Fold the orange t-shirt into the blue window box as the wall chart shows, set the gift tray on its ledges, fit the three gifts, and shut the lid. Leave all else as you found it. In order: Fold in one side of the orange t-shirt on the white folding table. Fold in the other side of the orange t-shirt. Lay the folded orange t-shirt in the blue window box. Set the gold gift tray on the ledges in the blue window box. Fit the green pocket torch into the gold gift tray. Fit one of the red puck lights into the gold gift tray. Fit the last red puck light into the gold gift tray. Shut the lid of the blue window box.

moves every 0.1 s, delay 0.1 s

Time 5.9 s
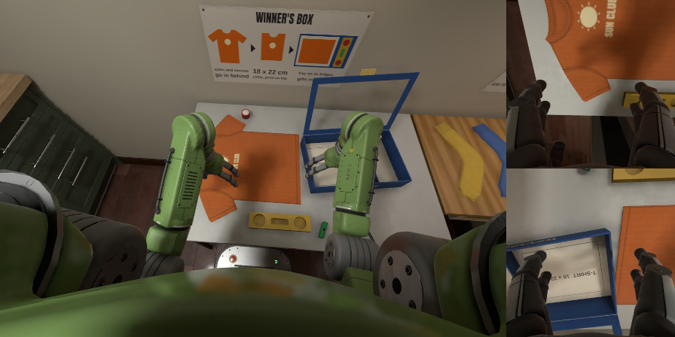C564 R564669328500600500400500505126t518426647i518573647m482573647r482427647e550622254 L464657318500600500600500495126t518574647i518426647m482426647r482574647e448616246

R485498499500492500500t500512500i500488500m500488500r500512500 L495504505500492500500t500488500i500512500m500512500r500488500
R485498499500491500500t500511500i500489500m500489500r500511500 L494504504500491500500t500489500i500511500m500511500r500489500
R484498498500491500500t500509499i500490499m500490499r500510499 L494504504500490500500t500491500i500511500m500511500r500489500
R483498497500490500500t500506500i500489500m500489500r500511500 L494504504500490500500t500494500i500511500m500511500r500489500
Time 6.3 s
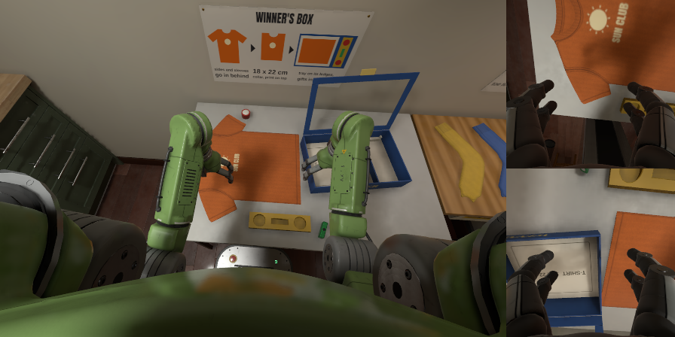C564 R557668327500600500400500492104t518440647i518560647m482560647r482440647e548621252 L462659319500600499600500509105t518560647i518440647m482440647r482560647e448617247

R484498496500489500500t500505500i500489500m500489500r500511500 L493505505501489500500t500495500i500511500m500511500r500489500
R484498497500488501500t500505500i500488500m500488500r500512500 L493506505501488500500t500495500i500511500m500511500r500489500
R484499498500488501500t500507500i500489500m500489500r500511500 L493506505500488500500t500493500i500511500m500511500r500489500
R484500497500487500500t500508500i500489500m500489500r500511500 L493506505500488500500t500492500i500511500m500511500r500489500
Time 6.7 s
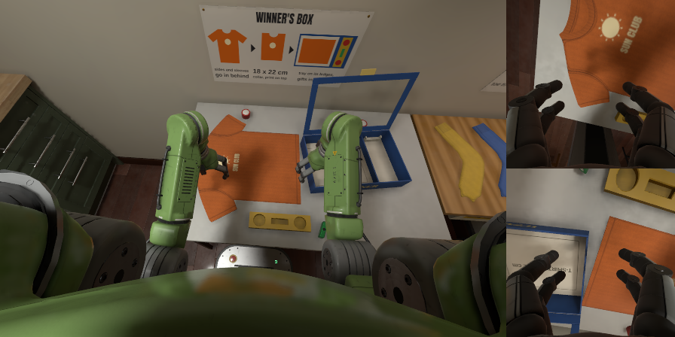C564 R549668326500600500404500472080t518448647i518545647m482545647r482455647e548621251 L458662323500600499596500528081t518552647i518455647m482455647r482545647e449620249

R485500497500487500500t500508500i500488500m500488500r500512500 L494507505500487500500t500492500i500512500m500512500r500488500
R486500498500486500500t500508500i500488500m500488500r500512500 L494508505500486500500t500492500i500512500m500512500r500488500
R487502498500486500500t500509500i500495500m500495500r500505500 L493508505501486501500t500491500i500505500m500505500r500495500
R488503497500486501500t500509500i500495500m500495500r500505500 L494508505501486501500t500491500i500505500m500505500r500495500
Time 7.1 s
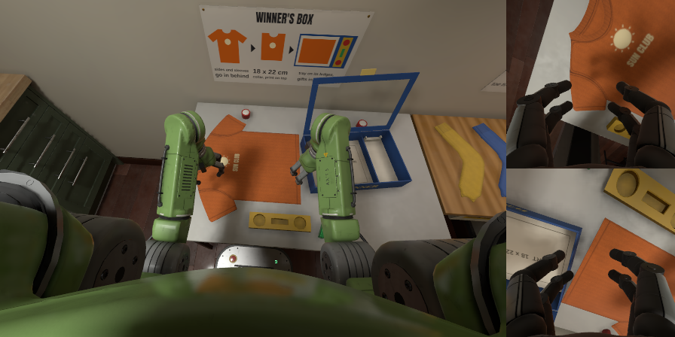C564 R544668326501600500411500455060t518457647i518534647m482534647r482466647e547620250 L456666325500600500589500545061t518543647i518466647m482466647r482534647e449623251

R490503497500485501500t500511500 L494508504500486500500t500489500i500503500m500503500r500497500
R491503498501485500500t500504500i500491499m500491499r500509499 L494509504500485500500t500497500i500508499m500508499r500492499
R491504498501485500500t500514497i500476493m500476493r500524493 L495509504501485500500t500486497i500524494m500524494r500476494
R492505498500486500500t500503500i500501500m500501500r500499500 L495509503501485500500t500497500i500500499m500500499r500500499
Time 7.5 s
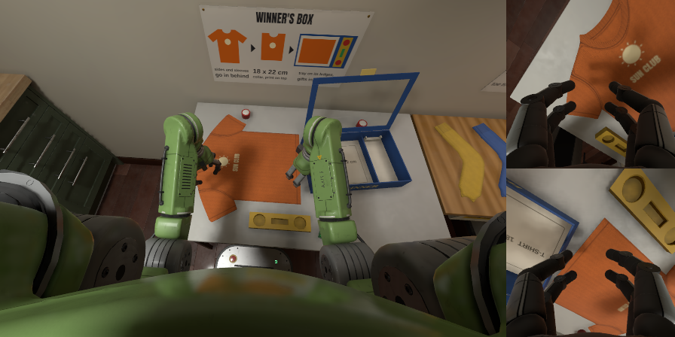C564 R540670325500600500424500436040t518468646i518524645m482524645r482476645e547621249 L454670327500600500577500564042t518533647i518475646m482475646r482525646e449626253

R494507498500486500500i500507501m500507501r500493501 L495510503500485500500t500498500i500494501m500494501r500506501
R495507499500485500500 L496510503500485500500
R495508498500485500500 L496510503500486500500
R496508499500486500500 L496510502500486500500
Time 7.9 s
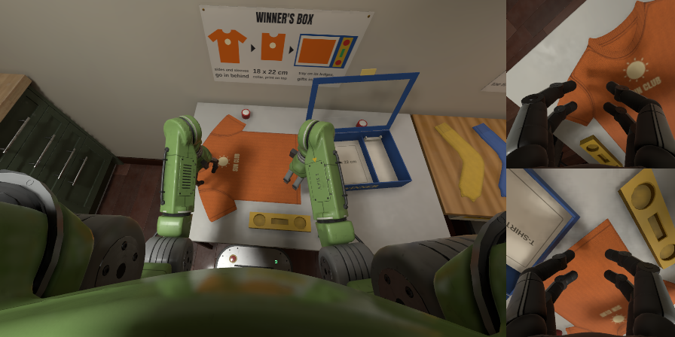C564 R537673325501600500440500420045t518469647i518530646m482530646r482470646e547621249 L452674329500600500560500580045t518530647i518470647m482470647r482530647e449629254

R497509498500486501500 L497510501501486500500
R498509499501486501500 L498510501501486500500
R499510498501487500500 L498511501500487500500
R499510499500487500500 L498510501500487500500
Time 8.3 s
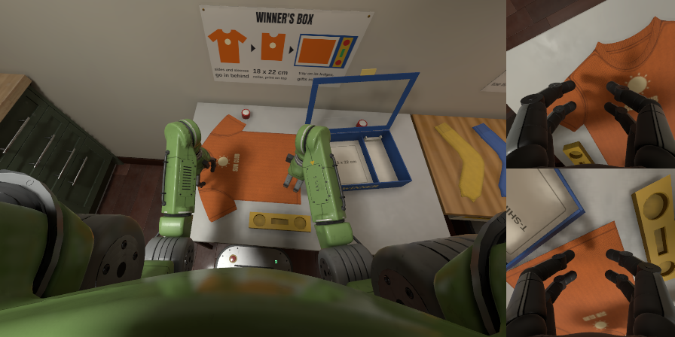C564 R536678325500600500458500409045t518469647i518531646m482531646r482469646e547622248 L450679330501600500542500591045t518531647i518469647m482469647r482531647e449632255

R499511499500487500500 L498510500500487501500
R499511499500488500500 L499509501500488500500
R500511499500489500500 L499509500501489500500
R500510499501490500500 L499509499501490500500
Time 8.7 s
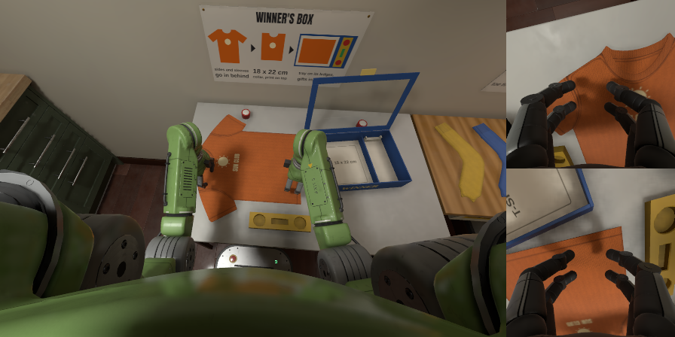C564 R536683324500600500476500403045t518469647i518531646m482531646r482469646e547623248 L450684331500600500524500597045t518531647i518469647m482469647r482531647e449634254

R500509499501491500500 L500508499500491500500
R500509499500491500500 L500507500500491500500
R500509499500492500500 L500507500500492500500
R500508499500493500500 L500506499500493500500
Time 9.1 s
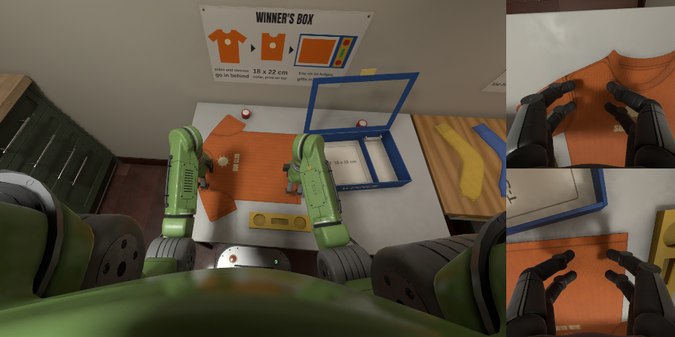C564 R536687325500600500489500401045t518469647i518531646m482531646r482469646e547624248 L450688331500600500511500599045t518531647i518469647m482469647r482531647e449635255

hold
L500500499
R500499499501500500500
hold
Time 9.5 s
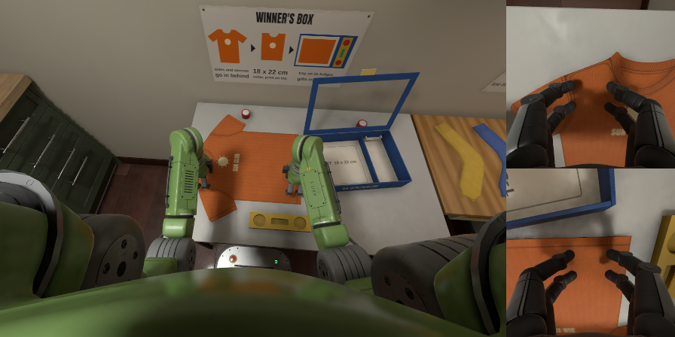C564 R536688325500600500493500400045t518469647i518531646m482531646r482469646e547625248 L450688331500600500508500600045t518531647i518469647m482469647r482531647e449636254

hold
R500502499 L500502499
R500505500 L500504499
R500506500 L499506500
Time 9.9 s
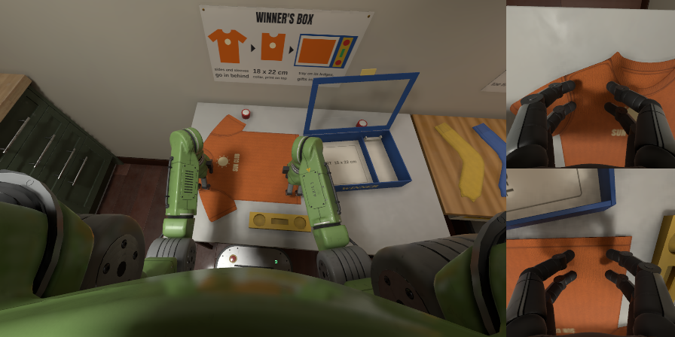C564 R536689325500600500493500400045t518469647i518531646m482531646r482469646e547625248 L450689331500600500508500600045t518531647i518469647m482469647r482531647e449636254

R500507500 L499507500
R500507499e500499501 L499507499
R500507499 L500507499
R500506499 L500506500
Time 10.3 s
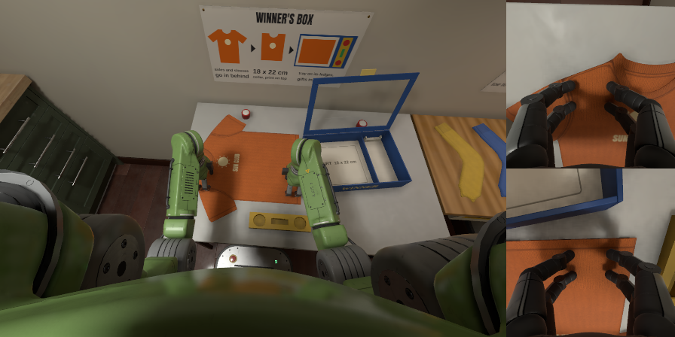C564 R536693325500600500493500400045t518469647i518531646m482531646r482469646e547626248 L449693331500600500508500600045t518531647i518469647m482469647r482531647e449637254

R499505500 L500505499
L500503499
R500502499
hold
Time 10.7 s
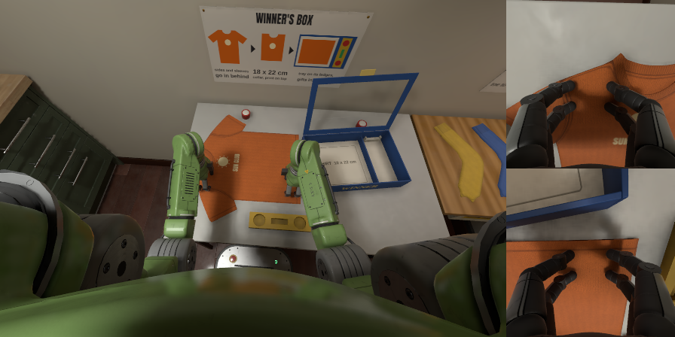C564 R535694325500600501493501400045t518469647i518531646m482531646r482469646e546626249 L449694331500600500508500600045t518531646i518469646m482469646r482530646e449637255

Lt500501500
Ri500500501m500500501
Lr500501500
R500503498r500499501 L500503499
R500505498 L500504499
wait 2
R500504499t500502500i500497500m500497500r500503500 Lt500499500i500501500m500501500r500499500
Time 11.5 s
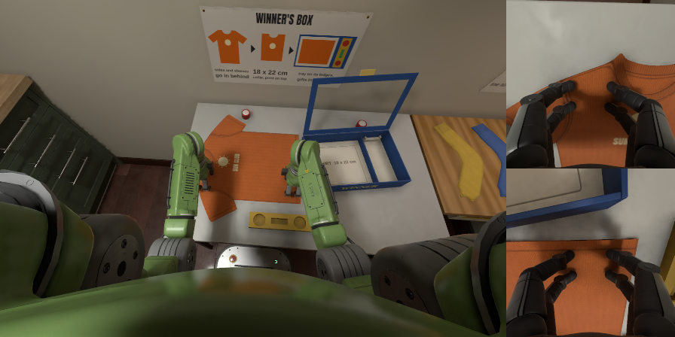C564 R535694326500600501493501400045t518469647i518531647m482530647r482469647e546626250 L449694332500600500508500600046t518531646i518469646m482469646r482531646e449637255

Rt500508498i500489497m500489497r500512497 Lt500491498i500513497m500512497r500488497
R500503499t500517495i500476493m500476493r500524493 L500503499t500480494i500528491m500528491r500472491
Rt500525491i500465486m500465486r500535486 L500502499t500470488i500541481m500541481r500459481
Rt500523491i500469486m500469486r500531486 Lt500473489i500536482m500536482r500464482
Rt500512497i500486495m500486495r500514495 Lt500486496i500517494m500519493r500481493
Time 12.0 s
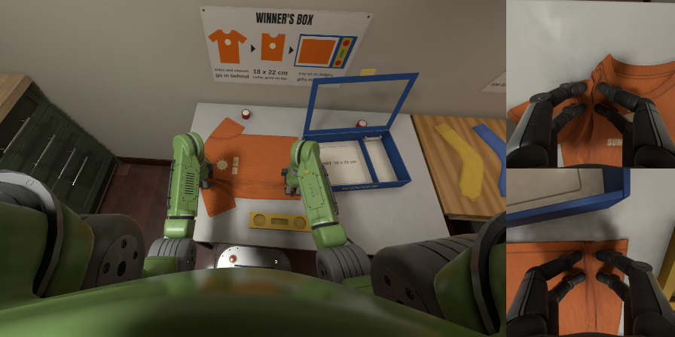C564 R535695325500600500493500400000t518489641i518505639m482508640r482492640e547626248 L449695331500600500508500600002t518512641i518494639m482492639r482508639e449637254

Rt500506500i500494500m500491498r500510498 Lt500490498i500513497m500514496r500485496
Rt500501501i500499502m500496500r500504500 Lt500495499i500506499m500508498r500492498
Rt500493503i500509504m500506503r500494503 Lt500504502i500493503m500495503r500505503
Rt500488503i500517505m500514504r500486504 Lt500511503i500484505m500486505r500514505
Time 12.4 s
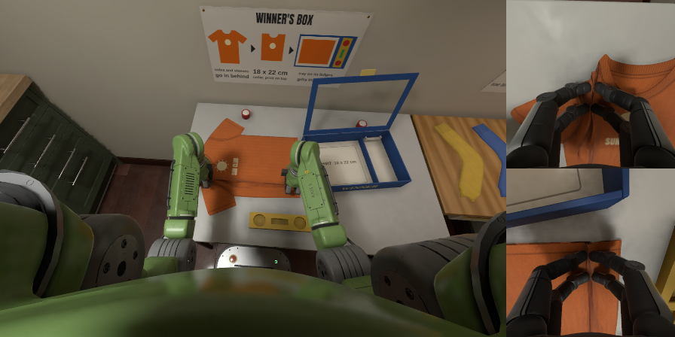C564 R535694325500600501493501400001t518489643i518506641m482509642r482491642e546626249 L449694331500600500508500600002t518512643i518494642m482492642r482508642e449637254

Rt500488503i500518505m500515504r500485504 Lt500512503i500482505m500484505r500516505
Rt500489503m500512503r500488503 Lt500512503i500487503m500485503r500515503
Rt500492502i500508502m500508502r500491502 Lt500508502m500488502r500512502
Ri500506502m500507502r500493502 Lt500506501i500496501m500490502r500509501
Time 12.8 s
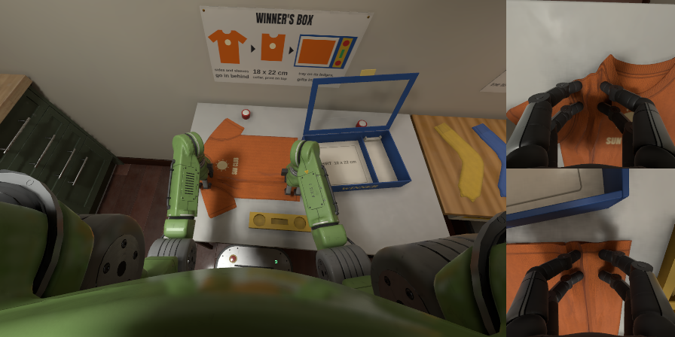C564 R535694325500600501493501400029t518476647i518522646m482522646r482478646e546626249 L449694332500600500508500600031t518524647i518477646m482477646r482523646e449637255

Rt500500501i500502501m500502501r500498501 Lt500500501i500500501m500498501r500502501
Rt500507498i500492498m500492498r500509498 Lt500492497i500510497m500510497r500489497
Rt500515495i500481493m500481493r500520493 Lt500481494i500524491m500524491r500474491
Rt500520492i500474489m500474489r500527489 Lt500474489i500534483m500535483r500464483
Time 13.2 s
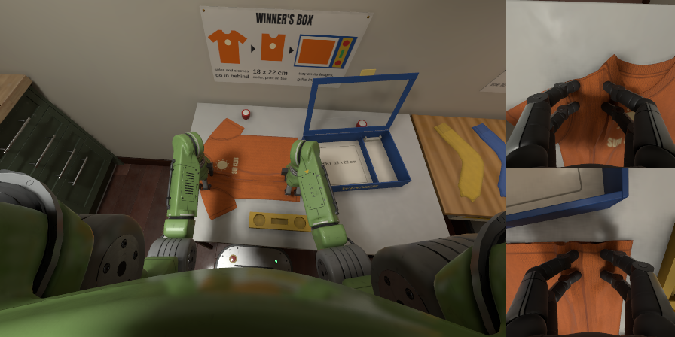C564 R535694325500600501493501400023t518479646i518519645m482519645r482481646e546626249 L449694331500600500508500600024t518521646i518481645m482480645r482520645e449637255

Rt500512496i500484494m500484494r500517494 Lt500483493i500523489m500524489r500476489
Rt500503500i500497500m500495500r500505499 Lt500493498i500510497m500511497r500489497
Rt500501501i500499501m500497501r500503500 Lt500495500i500507499m500508499r500492499
Rt500499501i500502502m500500501r500500501 Lt500498500i500503500m500503500r500497500
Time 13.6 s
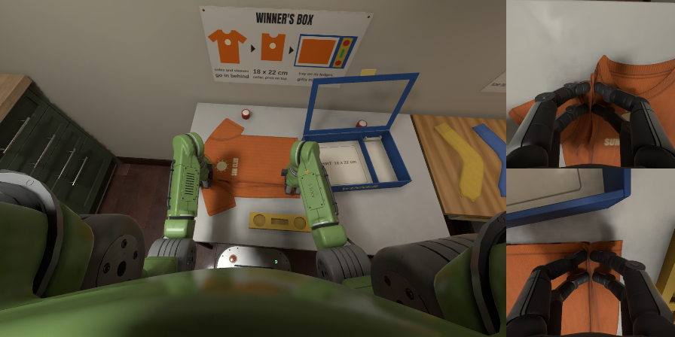C564 R535695325500600500493500400001t518489643i518507642m482509643r482491643e547626248 L449695331500600500508500600002t518511643i518493642m482491642r482509642e449637254

Rt500495502i500508503m500506502r500494502 Lt500504502i500495502m500495502r500504502
Rt500492503i500512504m500510503r500490503 Lt500508502i500489503m500490503r500510503
Rt500492503i500512503m500511503r500490503 Lt500508503i500488504m500489504r500511504
Rt500493503i500510503m500509503r500491503 Lt500508503m500490504r500511503
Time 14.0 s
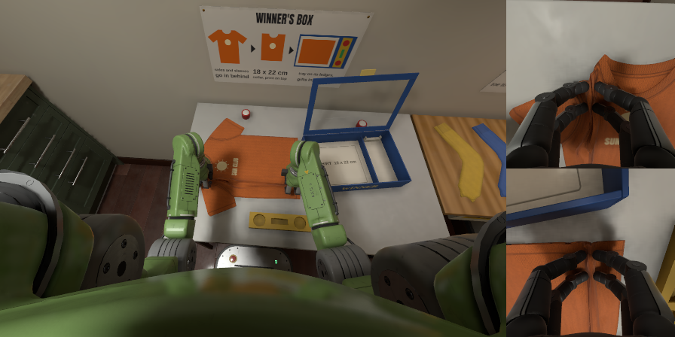C564 R535694325500600501493501400014t518484645i518514645m482514645r482485645e547626249 L449694331500600500508500600013t518515645i518486645m482486645r482514645e449637254

Rt500494502i500507502m500507502r500493502 L500501499t500506502m500492502r500508502
Ri500506502m500506502r500494502 Lt500505502i500497501m500493502r500507502
Rt500502500i500499500m500499500r500502500 Lt500498499i500503499m500502499r500497499
Rt500509497i500490497m500490497r500511497 Lt500492498i500510497m500511497r500489497
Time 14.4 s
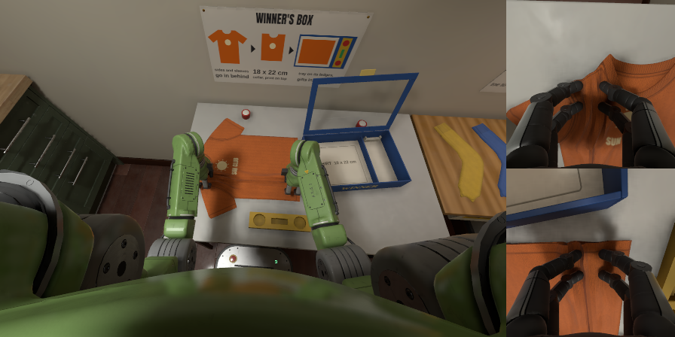C564 R535694325500600501493501400024t518479647i518520647m482520647r482480647e546626249 L449694332500600500508500600024t518520647i518481647m482480647r482521647e449637255

Rt500514495i500482494m500482494r500518493 Lt500486495i500518493m500519493r500481493
Rt500514494i500481492m500481492r500519492 Lt500486495i500518493m500519493r500481493
Rt500507498i500491497m500491497r500509497 Lt500493498i500510497m500510497r500490497
Rt500502501i500498500m500497500r500504500 Lt500497499i500504499m500505499r500496499
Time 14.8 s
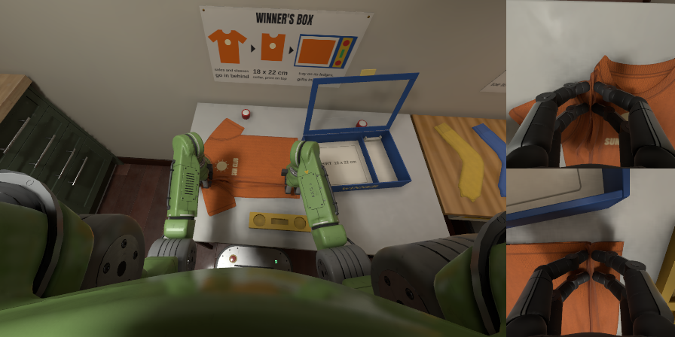C564 R535695325500600500493500400001t518491643i518508643m482509643r482492643e546626248 L449694331500600500508500600003t518510644i518492643m482491643r482509643e449637254

Rt500501500i500499500m500498500r500502500 Lt500498500i500503500m500504500r500497500
Rt500500501i500500501m500499501r500501501 Lt500501501i500499501m500500501r500501501
Lt500503502i500497502m500497502r500503502
Rt500502500i500498500m500497499r500503499 Lt500499500i500503500m500503500r500497500
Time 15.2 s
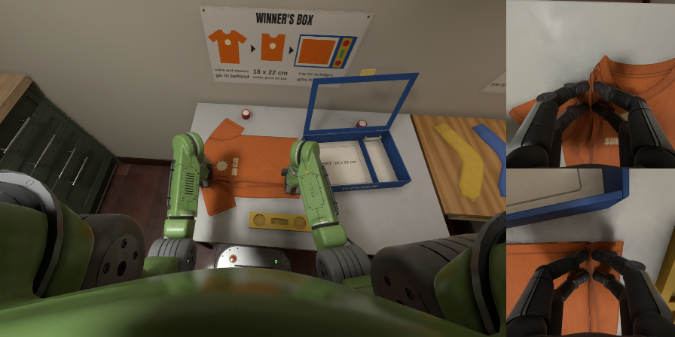C564 R535694325500600501493501400003t518490645i518509644m482510645r482491645e547626249 L449694331500600500508500600006t518512645i518490645m482490645r482511645e449637255

Rt500504499i500495498m500494498r500506498 Lt500494498i500510497m500509497r500491497
Rt500508497i500488495m500488495r500512495 Lt500488495i500518492m500517492r500483492
Rt500512495i500484493m500483492r500517492 Lt500484493i500521489m500522489r500478489
Rt500519490i500474485m500473484r500527484 Lt500481490i500527484m500527484r500473484
Rt500523487i500469480m500468480r500532480 Lt500477487i500531479m500532479r500468480
Rt500527482i500463473m500462473r500538472 Lt500472482i500538471m500539471r500462472
Rt500528482i500461472m500461472 Lt500471481i500539470m500540470r500461471
Rt500528481m500461471r500539471 Li500540470
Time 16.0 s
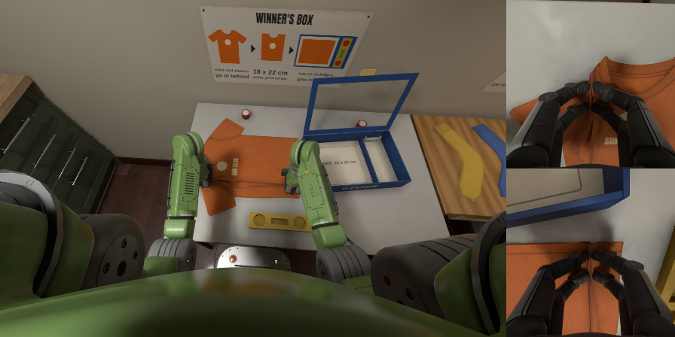C564 R535694325500600501493501400000t518492644i518508644m482509644r482492644e546626249 L449694331500600500508500600001t519509645i518492645m482492645r482508644e449637254

hold
Lr500460471
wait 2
R500497500 L499498500
R501494502 L499495502
R501492503 L500492504
R500490504 L500489504
R500488505 L500488504
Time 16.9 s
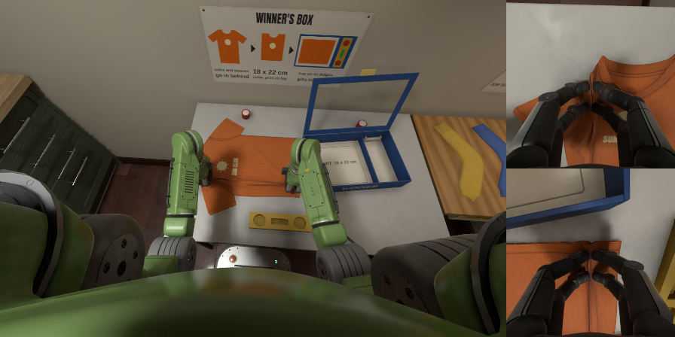C564 R536692326500600500493500400000t518492644i518508644m482509644r482492644e546625250 L449692332500600500508500600001t519509645i518492645m482492645r482508645e449636256

R501487506 L500487506
R501486507 L501486507
R500485508 L501485508
R501484508 L501485508
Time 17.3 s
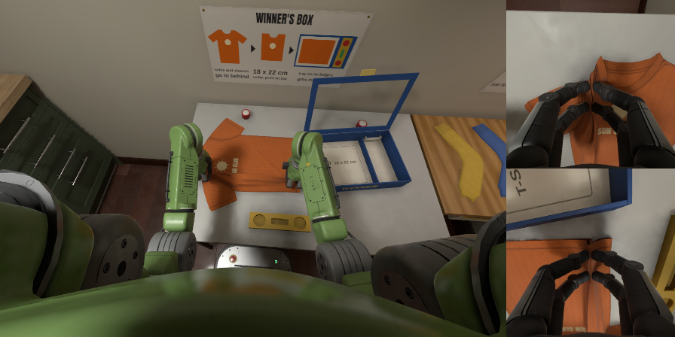C564 R536686329500600501493501400000t518492644i518508644m482509644r482492644e546624253 L449686335500600500508500600001t519509645i518492645m482492645r482508645e449635260

R501484508 L501484509
R501483509 L501483509
R501483510 L501483510
R501483511 L500482511
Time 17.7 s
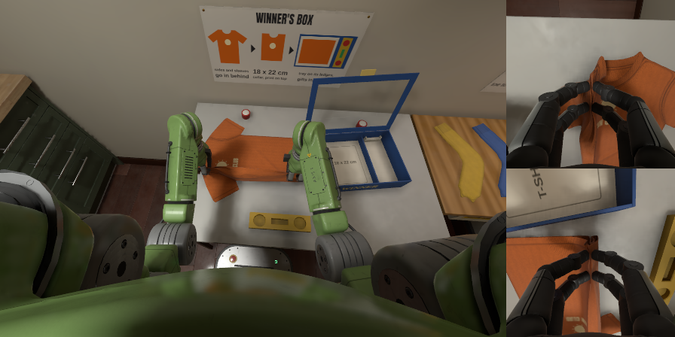C564 R536679333500600501493501400000t518492644i518508644m482509644r482492644e546621257 L450679339500600500508500600001t519509645i518492645m482492645r482508645e449632265

R501482512 L501482512
R501482512 L501482512
R501482513 L501482513
R501482513 L501483513
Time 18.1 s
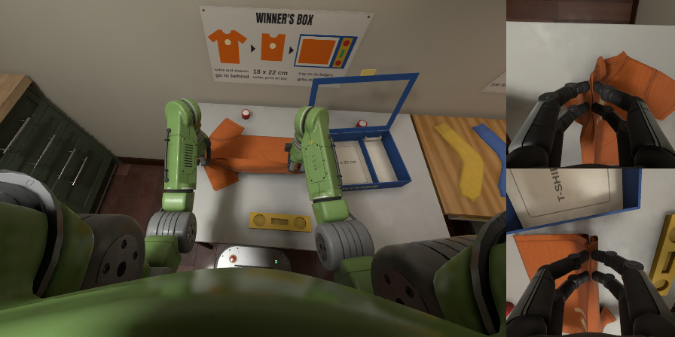C564 R537672339500600500493500400000t518492644i518508644m482509644r482492644e545617263 L450672345500600500508500600001t519509645i518492645m482492645r482508645e449628271

R501483513 L501482513
R501484513 L501483513
R501483513 L501484513
R502484513 L501484513
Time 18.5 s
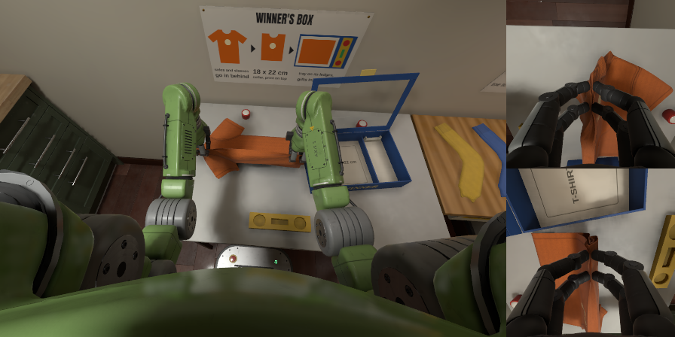C564 R537664345500600500493500400000t518492644i518508644m482509644r482492644e545613270 L450664351500600500508500600001t519509645i518492645m482492645r482508645e449623278

R501485512 L501485512
R501486511 L501485512
R501487511 L501486511
R501488511 L501488510
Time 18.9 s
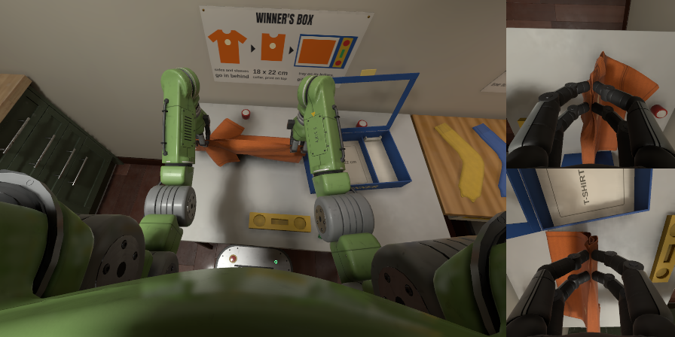C564 R537658351500600500493500400000t518492644i518508644m482509644r482492644e544609275 L451658357500600500508500600001t519509645i518492645m482492645r482508645e450619284

R501489509 L501489509
R501490507 L501490508
R501492506 L500492506
R501495503 L500495503501500500500
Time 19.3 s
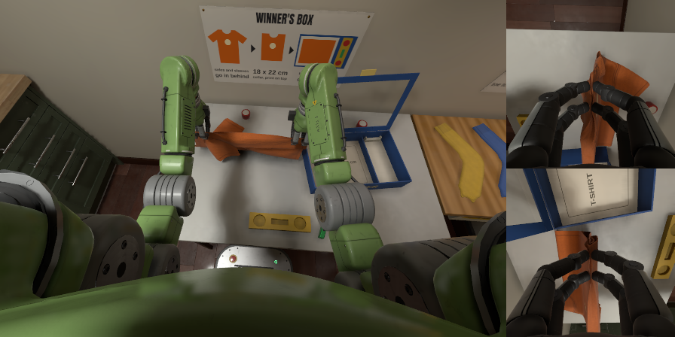C564 R538654355500600500493500400000t518492644i518508644m482509644r482492644e544606279 L451654361500600500508500600001t519509645i518492645m482492645r482508645e450615288

R500498500
hold
L500499498
hold
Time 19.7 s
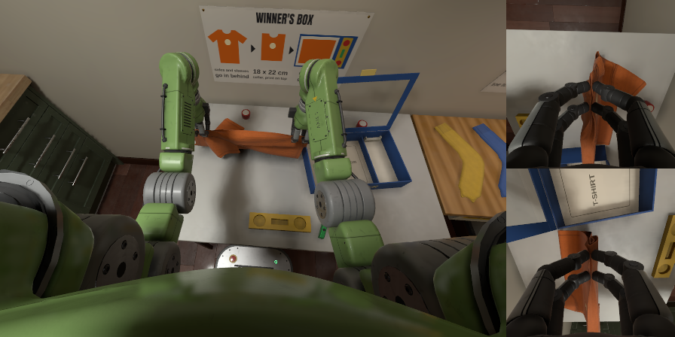C564 R538653356500600500493500400000t518492644i518508644m482509644r482492644e544606280 L451653362500600500507500600001t519509645i518492645m482492645r482508645e450615288

Le500490500
Le500490500
R501499498
hold
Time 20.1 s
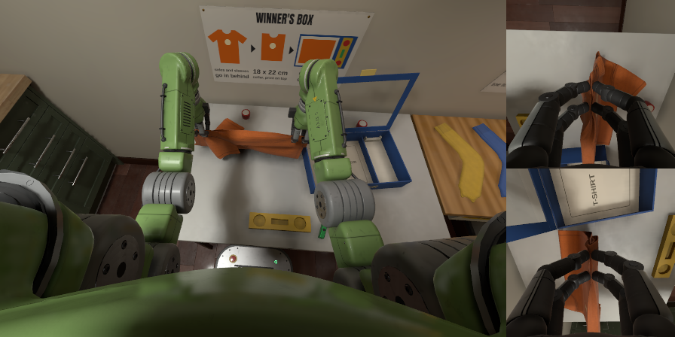C564 R538653356500600500493500400000t518492644i518508644m482509644r482492644e544606280 L451653362500600500508500600001t519509645i518492645m482492645r482508645e450614288

hold
hold
hold
hold
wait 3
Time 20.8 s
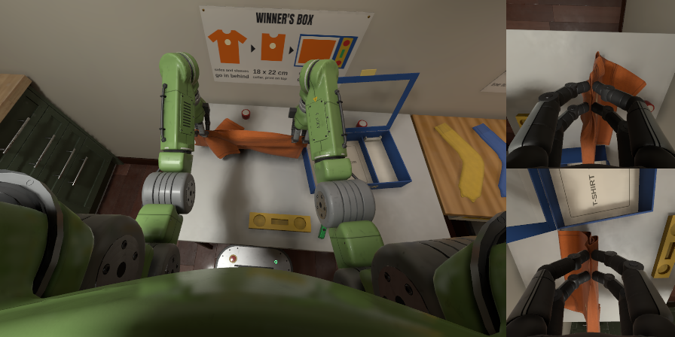C564 R538653355500600500493500400000t518492644i518508644m482509644r482492644e544606280 L451653362500600500507500600001t519509645i518492645m482492645r482508645e450614288

hold
R500501496503500500500 L500500496503500500500e500503494
R500502493506500499500 L500502492506500501500e500507484
R500502490507500499500e501508481 L500502490507500501500e500511481
R499501490507500500500e501501489 L500502490507500500500e500514483
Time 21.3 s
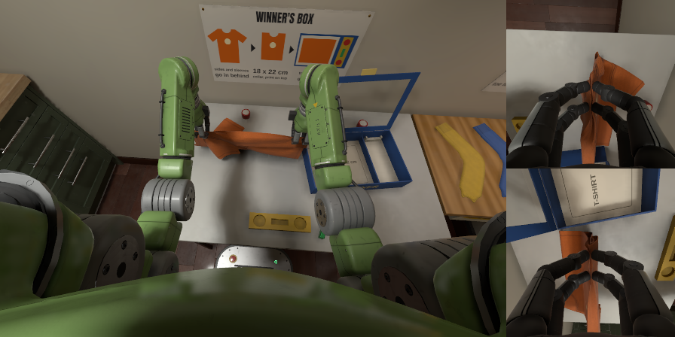C564 R538653353501600509493509401000t518492645i518508644m482509644r482492644e544608274 L451653360499600509507491599001t519509645i518492645m482492645r482508645e450616282

R499503490507500500500 L499503491507500500500
R500505491507500499500 L499504491507500501500
R500505492507500499500 L500504491507500501500
R500505491507500500500 L500505491507500500500
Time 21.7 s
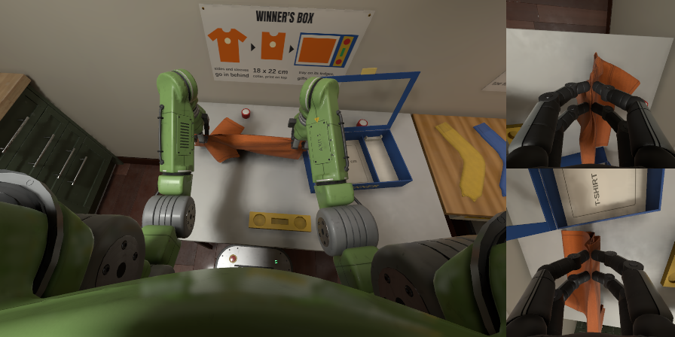C564 R537655351502598518493518402000t518492645i518508644m482509644r482492644e545612265 L451655357498598518507482598001t519509645i518492645m482492645r482508645e450622274

R499504490507500500500 L500505491507500500500
R499504490507500499500 L500504490507501501500
R500506490507500499500 L499505490507501501500r500460470
R500507490508500500500 L499506490507500500500
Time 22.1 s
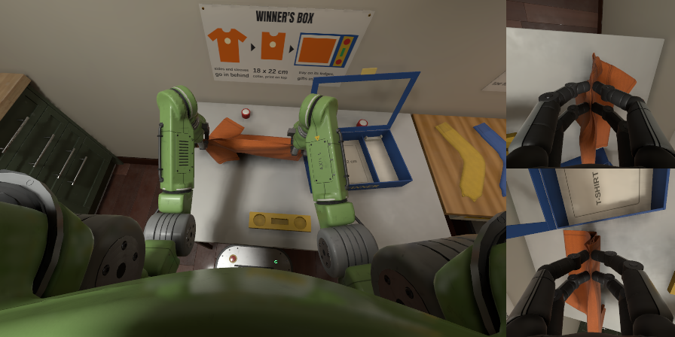C564 R537657347503596528493528404000t518492645i518508644m482508644r482492644e546617255 L450657353498596529509472596001t519509645i518492645m482492645r482508645e449628265

R499507490508500500500m500461472 L499507490508500500500
R500507489507500499500 L499508490508500501500
R500508489507499499500 L500508489507500501500
R499508490507500499500 L500508489507501500500
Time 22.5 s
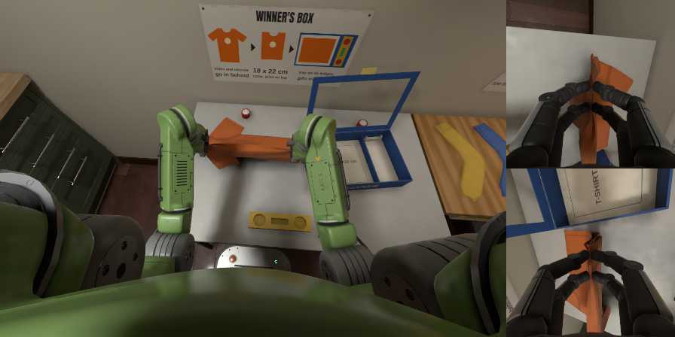C564 R537660343503592539494539408000t518492645i518508644m482508644r482492644e547621245 L450660350497592539509461592001t519509645i518493645m482492645r482508645e449632254

R499508490506500500500 L499508490506501500500
R500508490505500500500 L499508490505500501500
R499508490504500500500 L500507490504500501500
R499507490503500500500 L500507490503500501500
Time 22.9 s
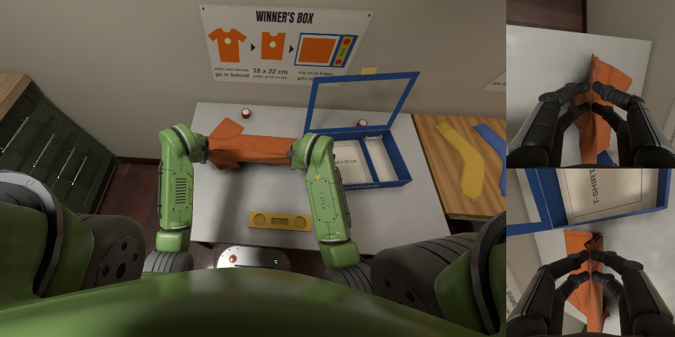C564 R536664340503589546493546411000t518492645i518508644m482508644r482492644e549623237 L450664346497589546510454588001t519509645i518493645m482493645r482508645e449634245

R500507490502500500500 L499508491502500501500
R500508490502500500500 L499507491502500501500
R499508491502500500500 L499507490502500501500
R499507491502500500500 L500507490502501501500
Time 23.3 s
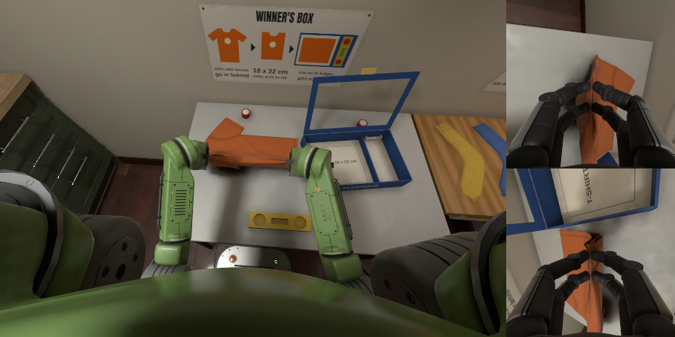C564 R536667336503587548493549413000t518492645i518508644m482508644r482492644e550624231 L450667342496587549510452587001t519509645i518493645m482493645r482508645e448635238

R500507490 L500508490502500501500
R500508490501500500500 L499508491
R499508491 L499508491501500501500
R499507491 L499507491
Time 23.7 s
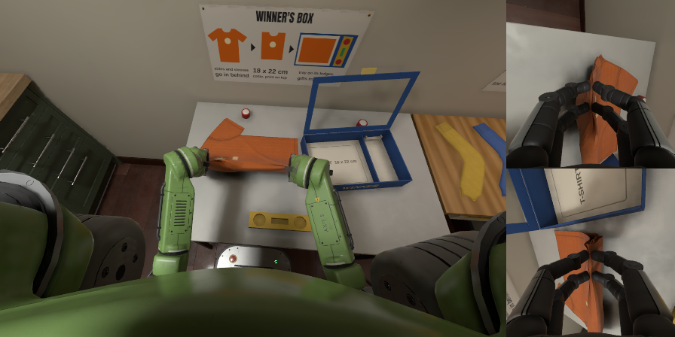C564 R536671332503587550493550414000t518492645i518508644m482508644r482492644e551624226 L449671339494586551511450586001t519509645i518493645m482493645r482508645e448635232

R500508491 L500508491
R500508491 L500508491
R499507491 L499507490500500501500
R499507491 L499507491
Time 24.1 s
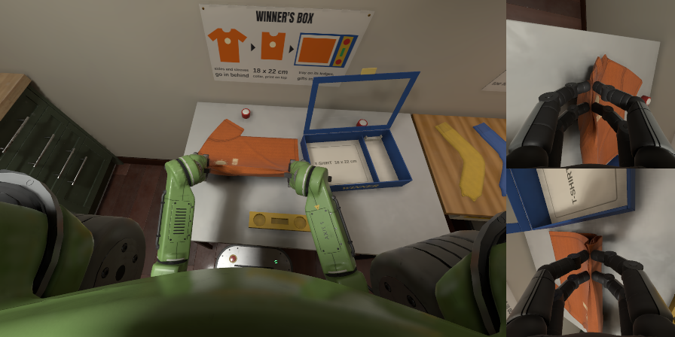C564 R536674328503587550493550414000t518492645i518508644m482508644r482492644e552624223 L449674334494586551512450586001t519509645i518493645m482493645r482508645e447634227

R500504494 L500504495
L500501498
R500500500
hold
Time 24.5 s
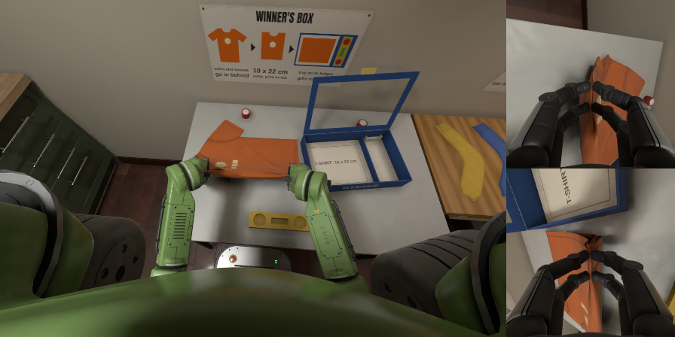C564 R536675327503587550493550414000t518492645i518508644m482508644r482492644e553624221 L449675333494586551512450586001t519509645i518493645m482493645r482508645e447634226

hold
hold
hold
R500504497501500500500 L500504497
R500508495 L499508495501500500500
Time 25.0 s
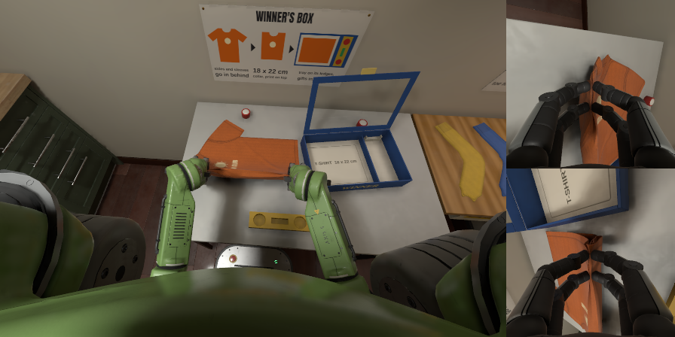C564 R536676327503586550493550414000t518492645i518508644m482508644r482492644e553625221 L449676333494586551512450586001t519509645i518493645m482493645r482508645e447634225

R500509494e503506494 L499509494e500499494
R499508494501500499500e503507493 L500508494501500501500e500498496
R499507493e503502497 L500507493e499499490
R500506492501500500500 L500507492502501500500
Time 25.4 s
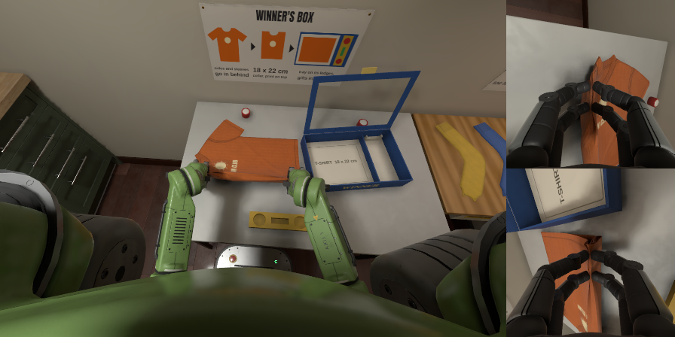C564 R535679324504586551494551414000t518492645i518508644m482508644r482492644e555625218 L449679330493586551512450586001t519509645i518493644m482493645r482508645e446633222

R500506492 L499506492
R499506491501500500500 L499505490501500500500
R499505489501500500500 L499504489
R499504489 L499504490501500500500
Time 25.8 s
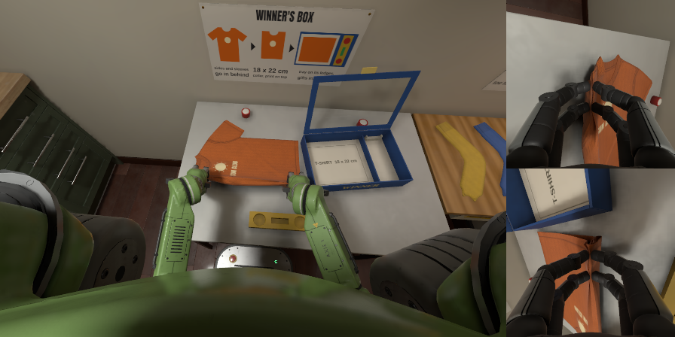C564 R535681320504585552494552415000t518492645i518508644m482508644r482492644e557625214 L449681326493585553513448585001t519509645i518493644m482493645r482508645e446631217

R500504489501500500500 L499504490
R500504489 L500504489501500500500
R499504490501500500500 L500504489
R499505490501500500500 L499505490501500500500
